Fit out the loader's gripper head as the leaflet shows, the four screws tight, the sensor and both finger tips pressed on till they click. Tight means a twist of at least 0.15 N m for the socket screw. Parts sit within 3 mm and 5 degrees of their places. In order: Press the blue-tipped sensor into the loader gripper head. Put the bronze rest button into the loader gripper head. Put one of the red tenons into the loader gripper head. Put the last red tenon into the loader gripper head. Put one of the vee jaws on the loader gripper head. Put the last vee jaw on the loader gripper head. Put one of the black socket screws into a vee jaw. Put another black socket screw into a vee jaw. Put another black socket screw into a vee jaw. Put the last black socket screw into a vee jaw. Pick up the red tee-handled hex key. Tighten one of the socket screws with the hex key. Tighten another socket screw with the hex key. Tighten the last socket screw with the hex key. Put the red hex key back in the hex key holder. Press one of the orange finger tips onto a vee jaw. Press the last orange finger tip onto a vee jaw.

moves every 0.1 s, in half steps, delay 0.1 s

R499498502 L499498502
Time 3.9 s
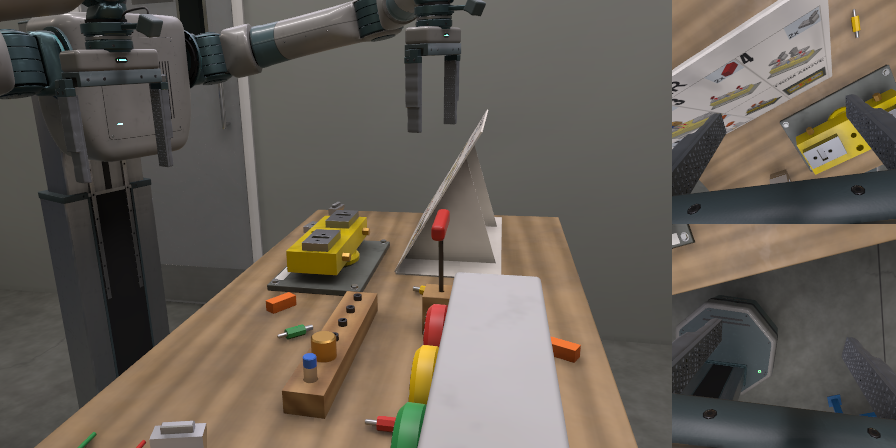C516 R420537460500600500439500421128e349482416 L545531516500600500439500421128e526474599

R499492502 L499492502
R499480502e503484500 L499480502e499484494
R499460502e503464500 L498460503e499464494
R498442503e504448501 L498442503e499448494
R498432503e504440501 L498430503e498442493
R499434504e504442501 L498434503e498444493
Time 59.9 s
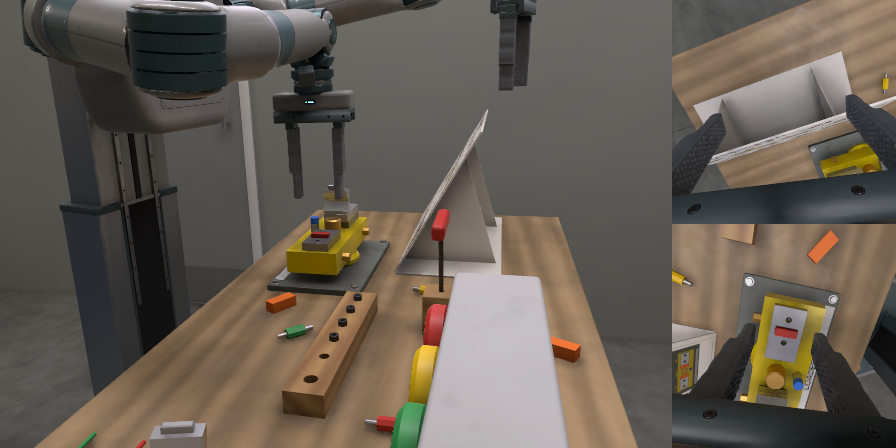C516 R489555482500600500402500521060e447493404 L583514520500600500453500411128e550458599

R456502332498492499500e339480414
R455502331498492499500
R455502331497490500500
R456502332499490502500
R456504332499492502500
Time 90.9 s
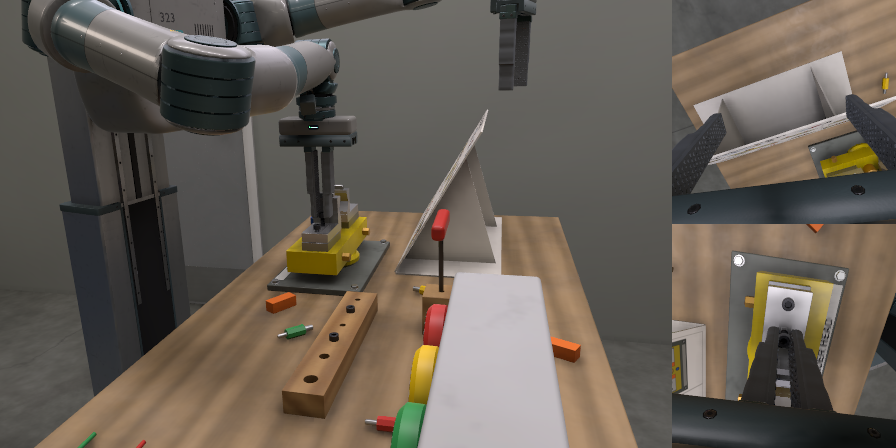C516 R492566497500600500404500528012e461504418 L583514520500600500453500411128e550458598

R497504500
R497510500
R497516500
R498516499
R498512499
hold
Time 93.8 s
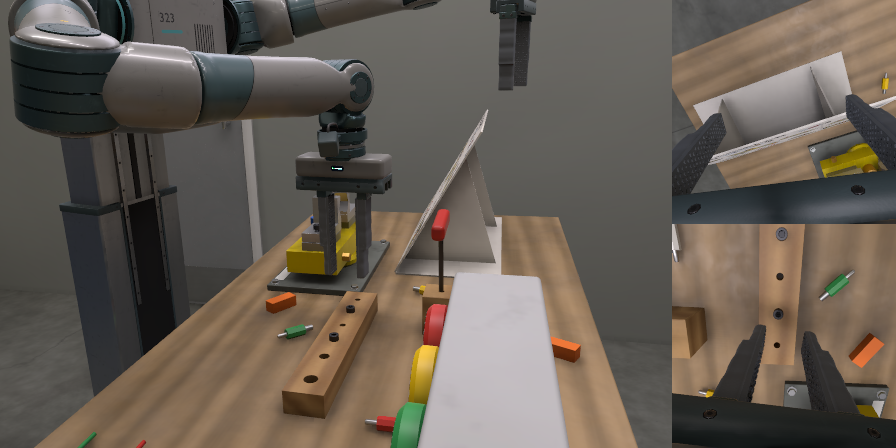C516 R501576445499600501407499537039e431501397 L583514520500600500453500411128e550458598

R500530493
hold
hold
hold
hold
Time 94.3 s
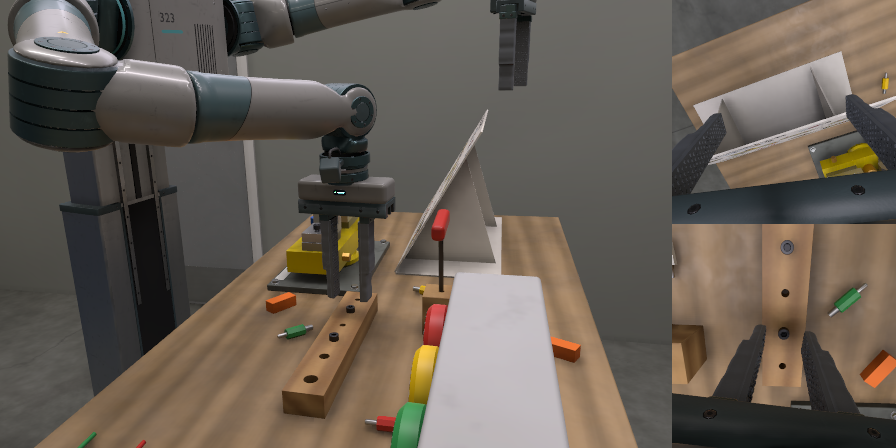C516 R502583442500600500408500538039e430504398 L583514520500600500453500411128e550458598

hold
hold
R499498502
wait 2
R499504502
R499512502
R498522503
R498526503
R500524503
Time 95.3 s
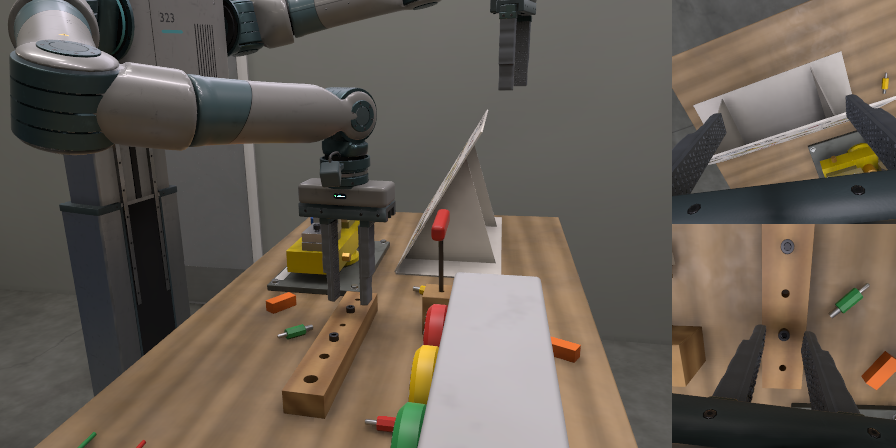C516 R502585443500600500408500538039e430505398 L583514520500600500453500411128e550458598

R500518503
hold
hold
R497500500500502500500
R497498500500502500461
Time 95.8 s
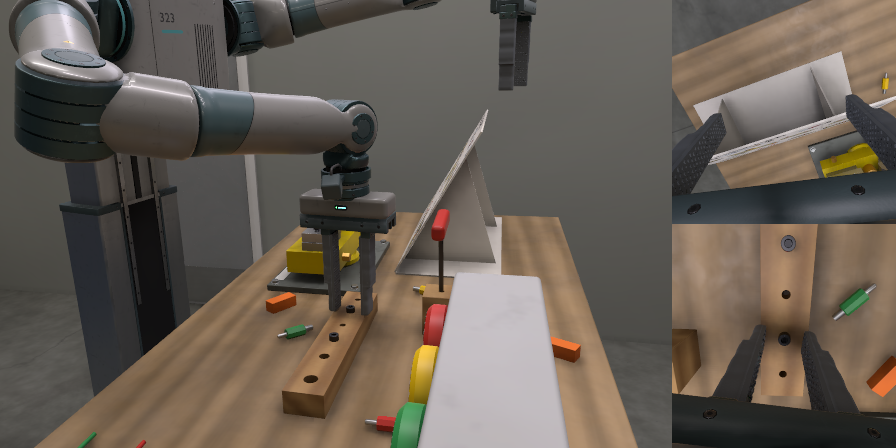C516 R502588443500600500408500538039e430507399 L583514520500600500453500411128e550458598

hold
hold
hold
R499496502
R499486502
R499470502
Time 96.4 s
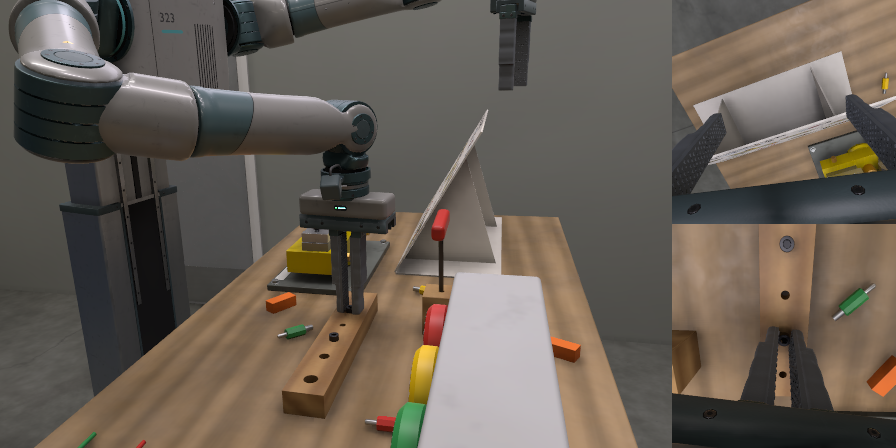C516 R502588443500600500408500539012e430507399 L583514520500600500453500411128e550458598

R499450502
R500428503
R502404507500498500500
R508382513
R515372524500496500500
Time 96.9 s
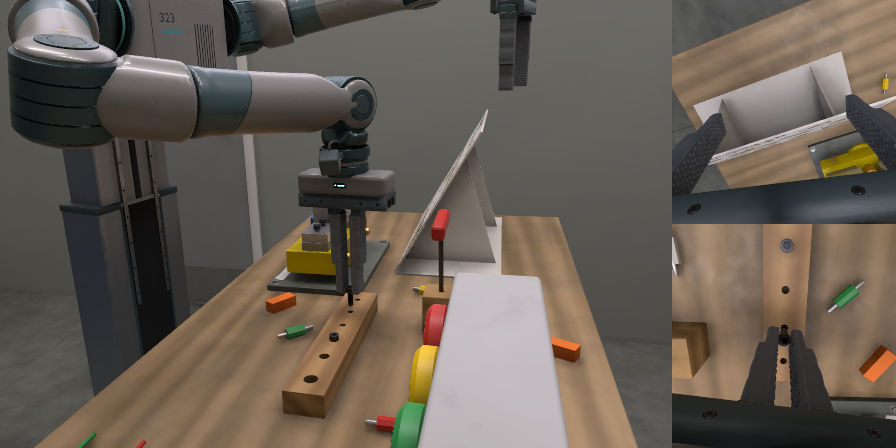C516 R502578443500600500408500539012e431502397 L583514520500600500453500411128e550458598

R524368535500496500500e544434508
R531372551500496500500e564432521
R539380564500496500500
R545392579499496502500
R547404590500496500500
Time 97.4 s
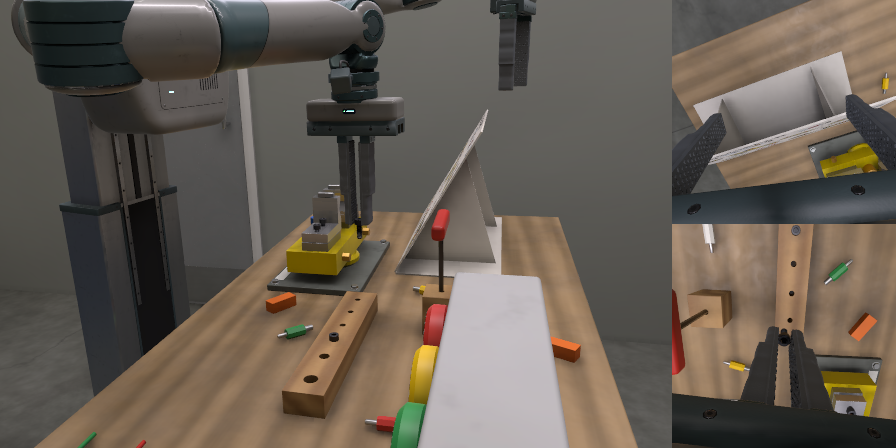C516 R507554450501600500407500537012e439490399 L583514520500600500454500411128e550458598

R546418605500496500500
R542432617500496500500
R535444629500496500500
R525456639500496500500
R513468642
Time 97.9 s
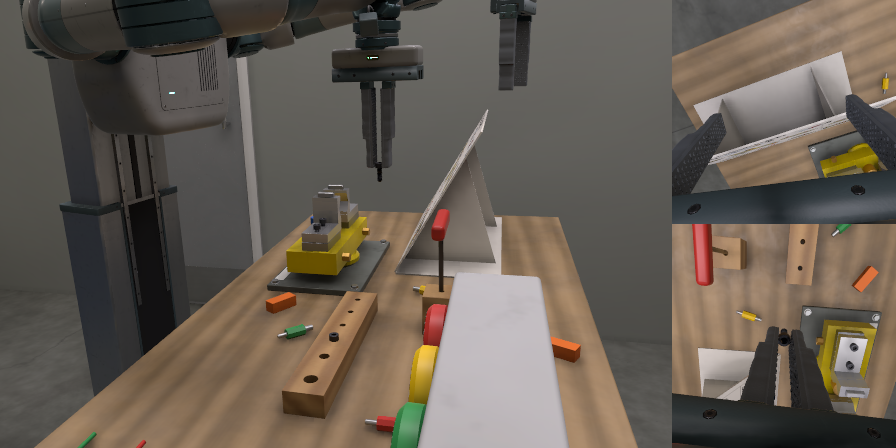C516 R516538470500600500406500534012e457481410 L583514520500600500453500411128e550458598

R497480643501496498500
R480492643
R465502644501496498500
R449516641502496501500
R438532636502496501500
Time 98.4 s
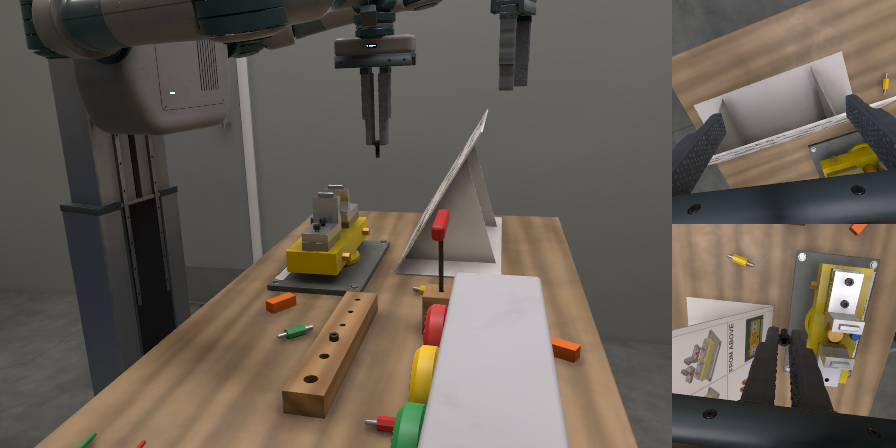C516 R515535501501600500405501532012e475479430 L583514520500600500453500411128e550458598

R431554621502496501500
R431572605502496501500
R439588581502496501500
R450596560500496500500
R467592538
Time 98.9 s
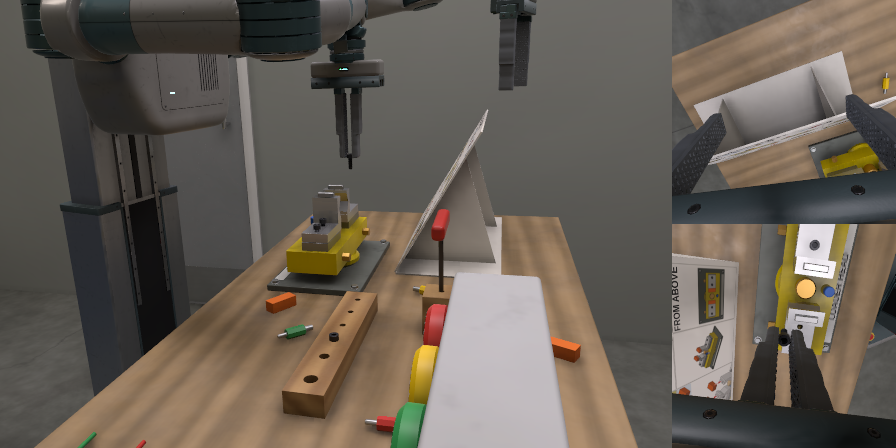C516 R504547523500600500404500529012e483488442 L583514521500600500453500411128e550458598

R478580523501496498500
R487560510
R492542504
hold
hold
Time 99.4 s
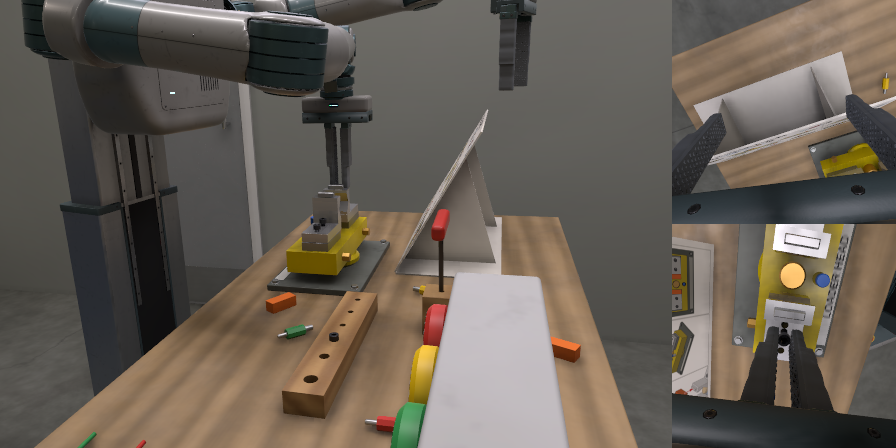C516 R500561527500600500404500527012e483497444 L583514520500600500453500411128e550458598

R498502499
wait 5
R497498498
hold
hold
R497504498
R495510496
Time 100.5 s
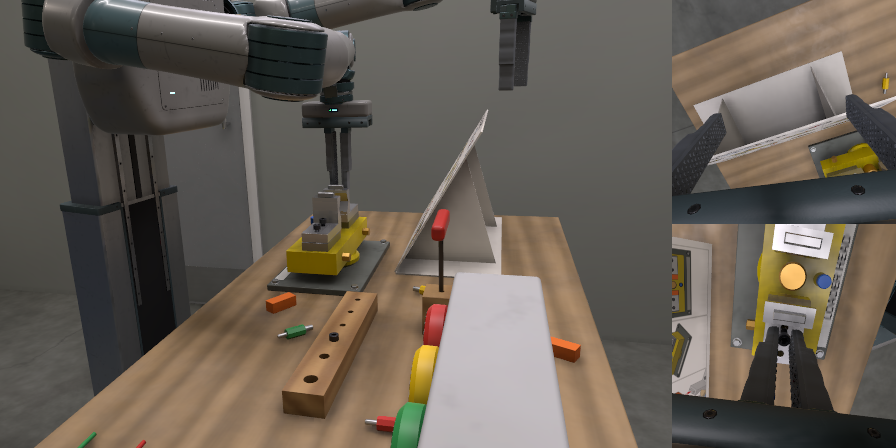C516 R500562527500600500404500527012e482497444 L583514521500600500453500411128e550458598

R497516498
R496516499
R497516500
R496516499
R497512500
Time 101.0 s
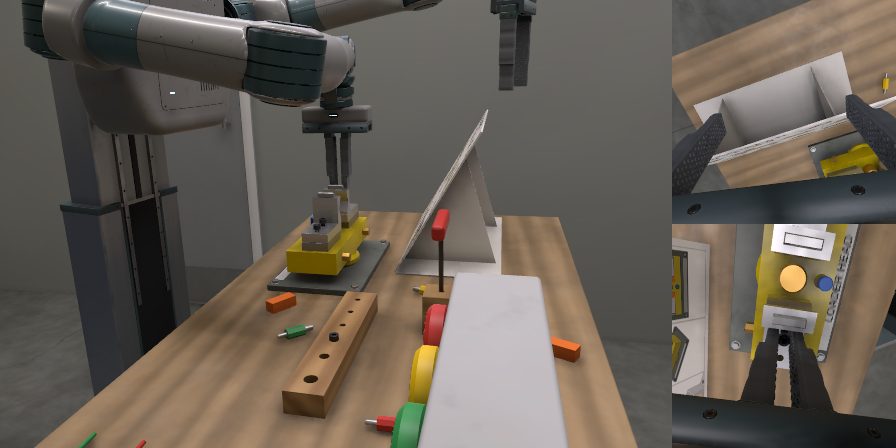C516 R500565526500600500404500527012e482499444 L583514520500600500453500411128e550458598

hold
hold
hold
hold
R497504498
R497510498
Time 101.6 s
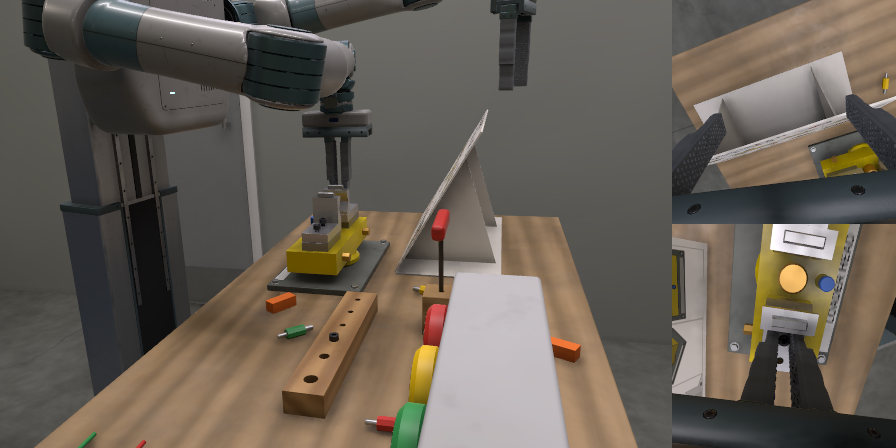C516 R500566526500600500404500527012e482500444 L583514521500600500453500411128e550458598

R497516498
R497516498
R497512500
hold
hold
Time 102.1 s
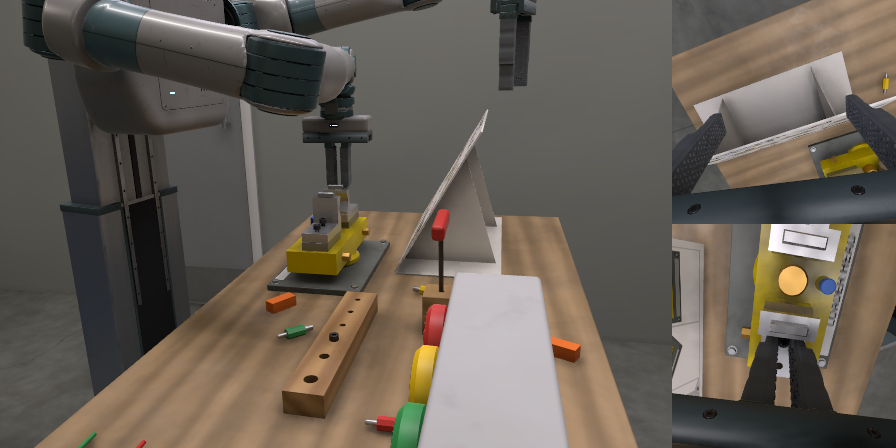C516 R500569526500600500404500527012e481502444 L583514520500600500453500411128e550458598

hold
R498502499500500500513
hold
hold
hold
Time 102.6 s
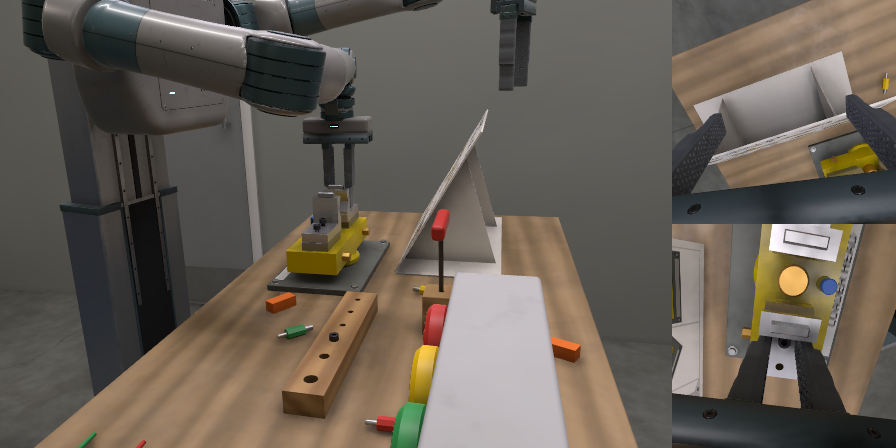C516 R500570526500600500404500527025e481502444 L583515521500600500453500411128e550458598

R497496500
R497486500
R497470500
R497444498
R496422495
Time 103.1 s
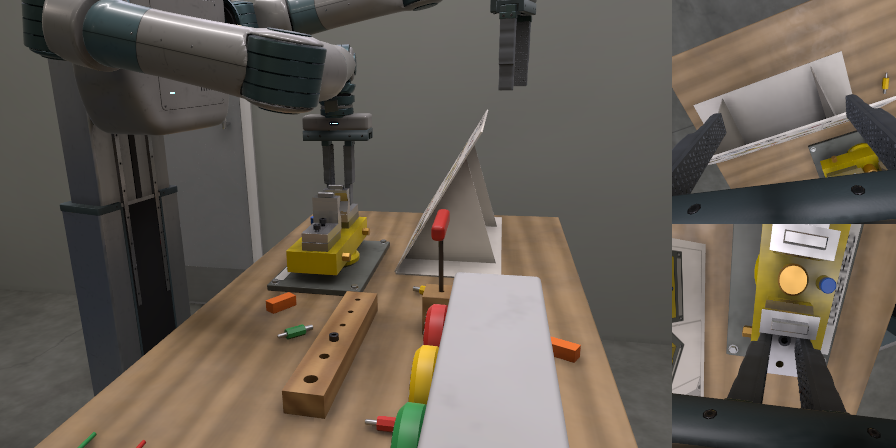C516 R500567526500600500404500527025e482501444 L583514520500600500453500411128e550458598

R496414482
R495422466
R493446440500498500500
R493470412
R493488380500496500500
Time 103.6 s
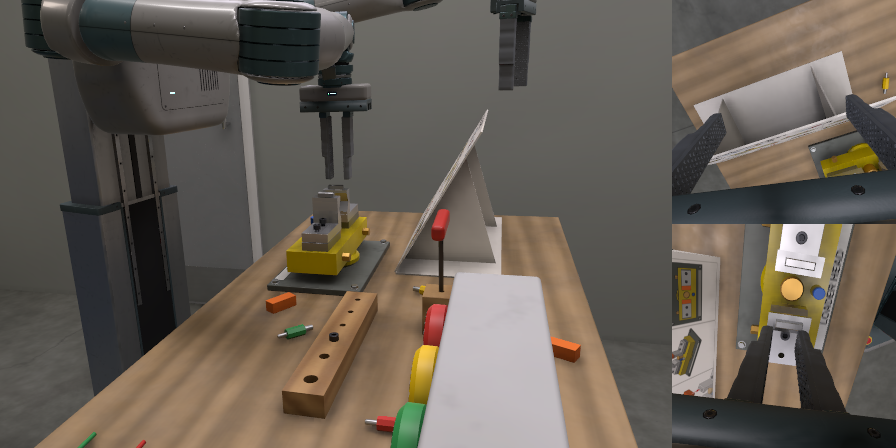C516 R500553520500600500404500527025e481492440 L583514521500600500453500411128e550458598

R491496356500494500500
R490498340500494500500
R488498333500492500514e386486379
R489498332
R489498332499494502500
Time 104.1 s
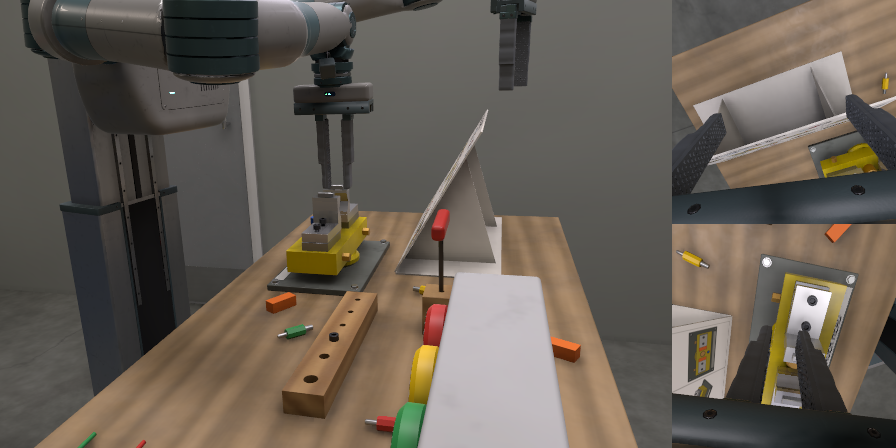C516 R499553492500600501403500523038e464490418 L583514520500600500453500411128e550458598

R490500330499494502500
R490498330499494502500
R490498330498494499500
R489498332498494499500
R490498334498494499500
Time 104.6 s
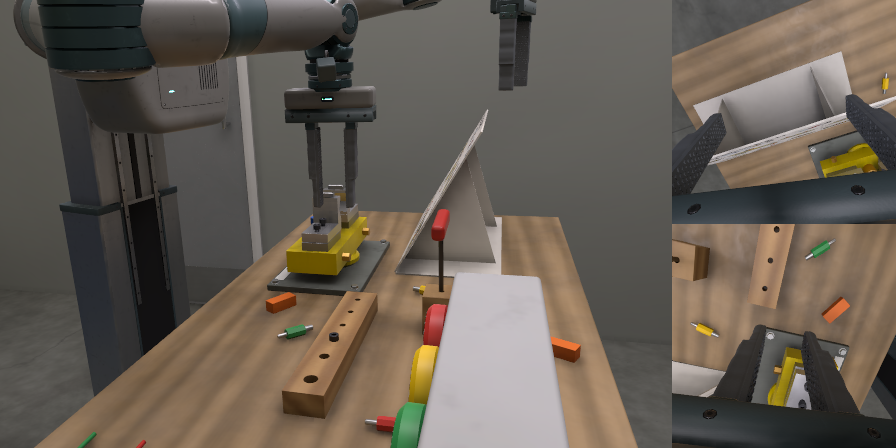C516 R497553459500600501402500519039e440488399 L583514520500600500453500411128e550458599

R489498342498494499500
R491498358498494499500e424486471
R493500377
R495510401497496500500
R495526424
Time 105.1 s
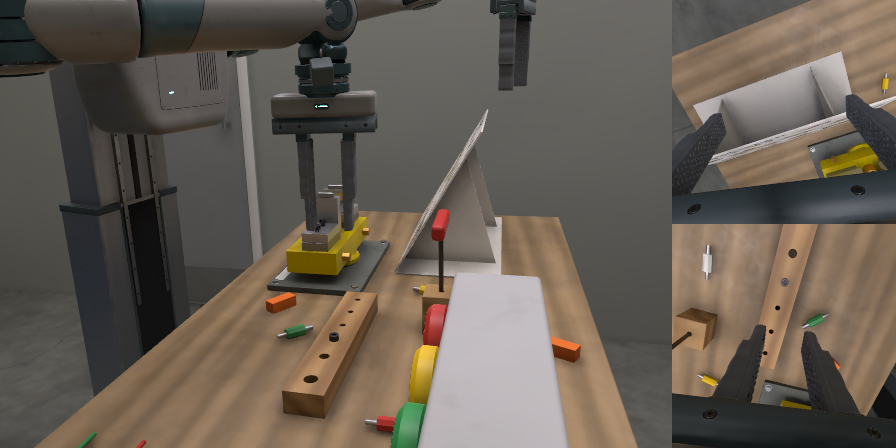C516 R496553430500600501401500515039e421486391 L583514520500600500454500411128e550458598

R496560449
R496592469500498500500
R496612485
R498616493
R498602499498500499500
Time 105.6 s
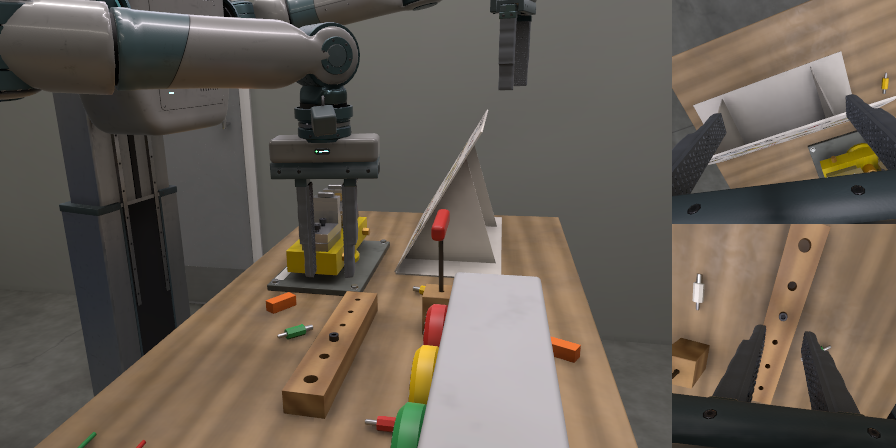C516 R495568421499600501401499514039e416491390 L583514520500600500453500411128e550458598

R499584502
R498560503
R498540503
hold
R499508502
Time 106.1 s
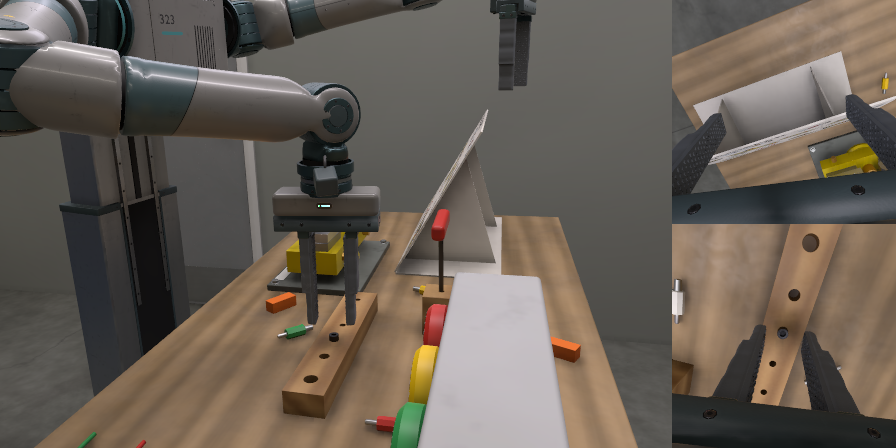C516 R495582421500600500401500514039e417499392 L583514520500600500453500411128e550458598

R499502502
hold
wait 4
R499498504
hold
hold
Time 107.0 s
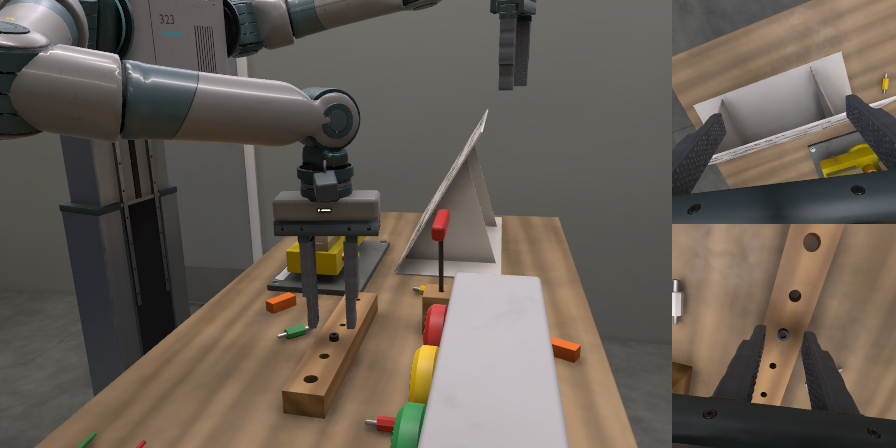C516 R495583421500600500401500514039e417499392 L583514520500600500453500411128e550458598

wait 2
R499504502
R500510503
R500520503
R499524504
R499524502
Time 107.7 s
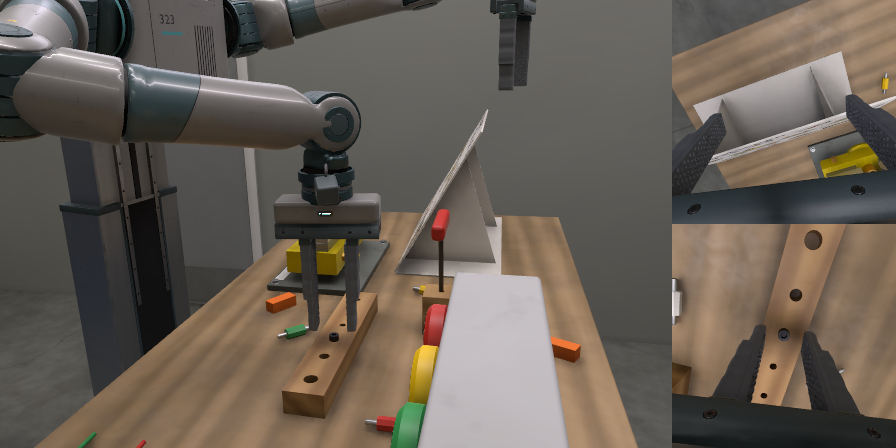C516 R496585421500600500401500514039e417501392 L583514520500600500453500411128e550458598

R499518502
hold
R499504502500500500461
hold
hold
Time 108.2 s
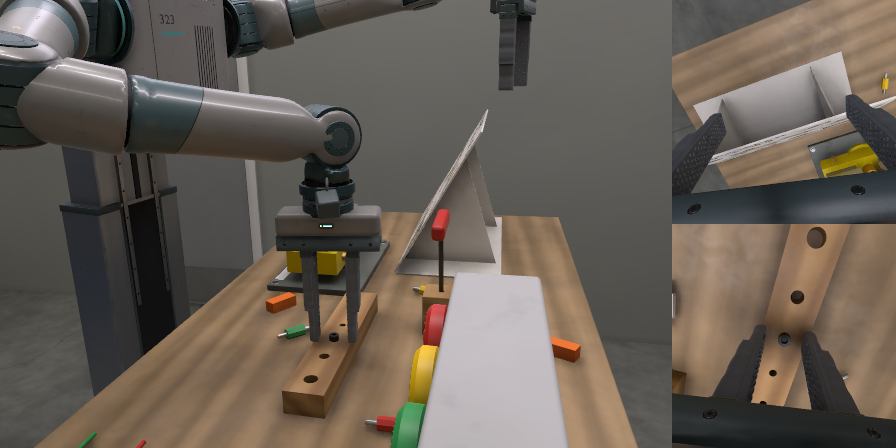C516 R496588421500600500401500514031e417502392 L583514520500600500453500411128e550458598

hold
R498496503
R498486503
R499470502500498500500
R499448502500494500500e501474496
R499428504500486500500e502462494
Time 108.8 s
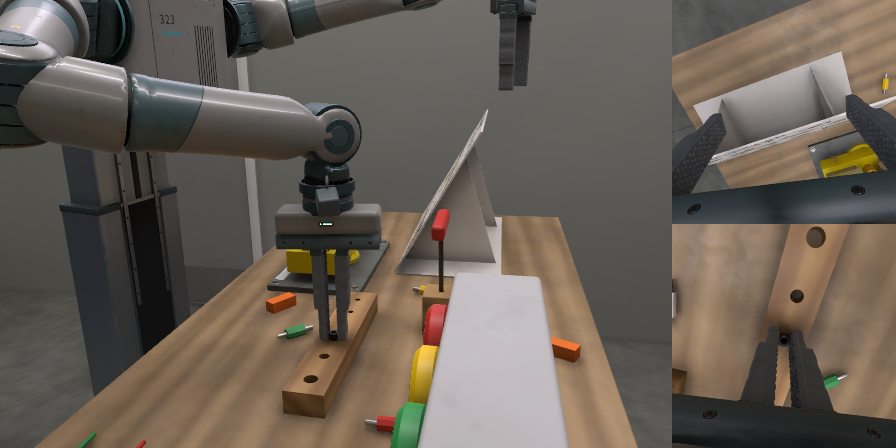C516 R496586421500600500401500513012e417501392 L583514520500600500453500411128e550458598

R499406512500472500500e505454494
R499390522500458500500e508446493
R501382538500446500500
R502384557500438500500
R504394578499432502500
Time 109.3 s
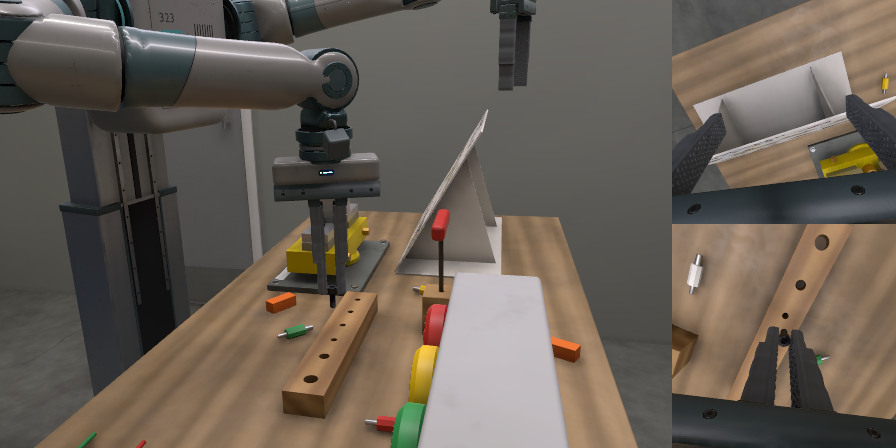C516 R496569424501600500400501494012e417492391 L583514520500600500453500411128e550458598

R503402595499426502500
R505414614499422502500
R505422629502418501500
R506436645502416501500
R506446658502414501500e607470548
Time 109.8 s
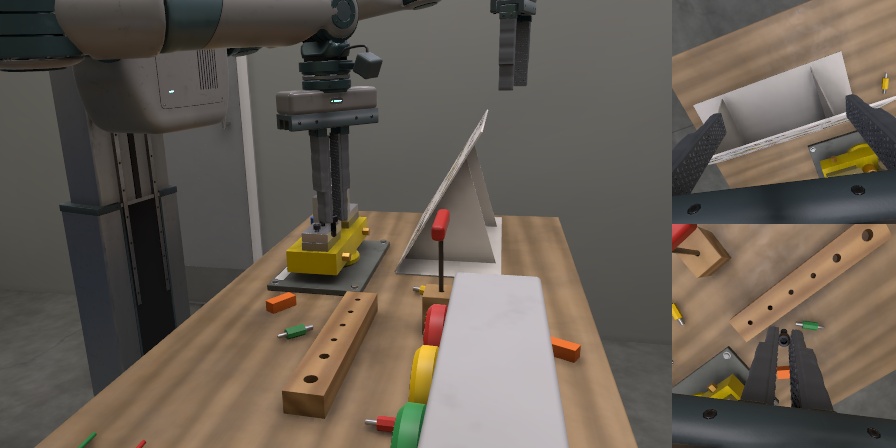C516 R497551442500600500415500447012e427484393 L583514520500600500453500411128e550458598

R508458666500414500500
R507468673500414500500
R507476673500418500500
R507484673502420501500
R507490673502422501500
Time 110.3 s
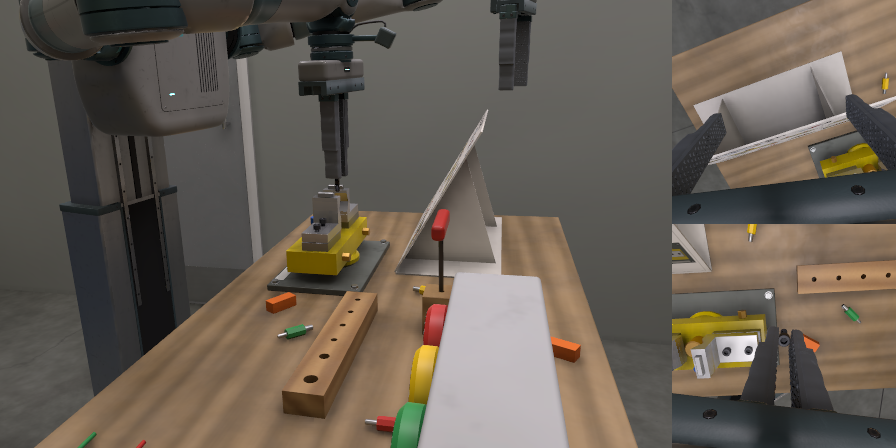C516 R499542477500600499464500407012e455479409 L583514520500600500453500411128e550458598

R506496675502422501500
R506504675501420498500
R506514672501420498500
R506528665501418498500e593520630
R506542652503420500500e578528626
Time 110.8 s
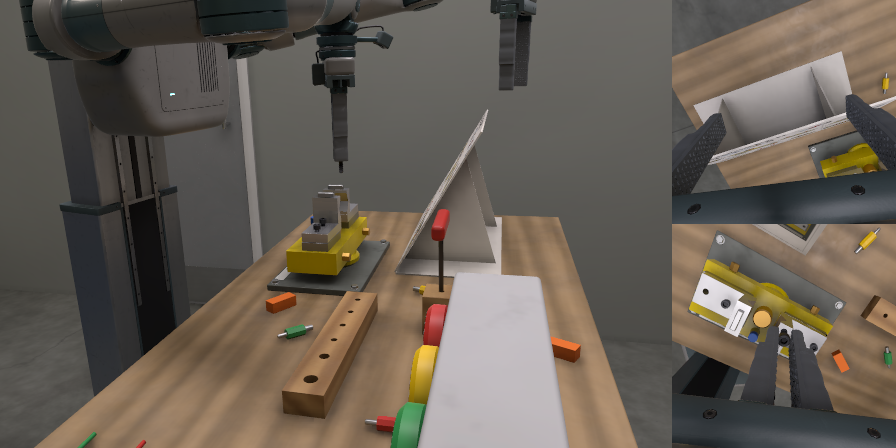C516 R501543511500600499517499401012e478481434 L583514520500600500453500411128e550458598

R505558629503424500500
R502570604501430498500
R500574570501442498500
R499570544501454498500
R499556522501470498500
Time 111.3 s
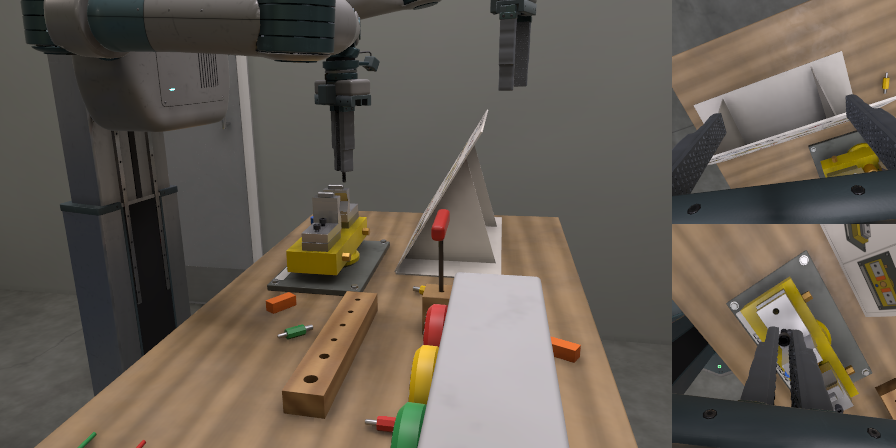C516 R503554533499600500558500419012e487486450 L583515521500600500453500412128e550457598

R497540510501480498500
R498522503
hold
hold
hold
